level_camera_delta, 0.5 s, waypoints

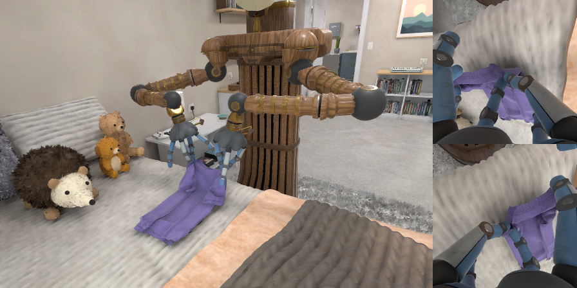R -143 498 1068, 24 96 -13, -14 -10 -98, 1, tips 0 2 176, 115 0 177, 1 23 176, -116 0 177. L 3 490 968, -23 96 14, 96 25 -9, 0, tips 0 11 182, 115 0 177, 1 -8 183, -124 0 174. Base. Camera 618, -3 37 93, 100 7 0

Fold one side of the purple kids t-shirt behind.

R513531529498464512499t500506495i500500500m499488494r500500500 L516532528493512494500t500480488i500500500m499525485r495500497 B500500500
